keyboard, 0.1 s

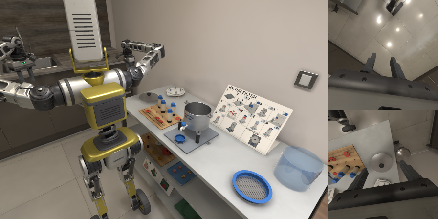R -252 501 1388, 10 99 7, -58 0 82, 90. L -752 414 944, 1 100 0, -38 0 -92, 40. Base. Camera 767, 1 53 85, 100 -3 0

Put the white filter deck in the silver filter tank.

R> d26 f5 w9 i1 q1 l1
